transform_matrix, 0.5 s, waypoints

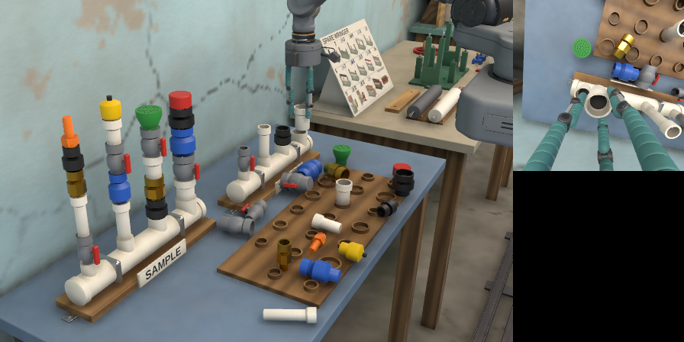R 648 -192 937, -3 1 -100, -84 54 3, 48. Base. Camera -55 1245 1504, 46 -78 -43, -86 -51 0
matrix: -0.544 -0.839 -0.032 0.648 -0.839 0.544 0.011 -0.192 0.008 0.033 -0.999 0.937; gripper: 0.048
base: 0.000 0.000 0.000

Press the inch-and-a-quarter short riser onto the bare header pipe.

matrix: -0.337 -0.942 -0.002 0.674 -0.942 0.337 0.002 -0.228 -0.001 0.002 -1.000 0.922; gripper: 0.039
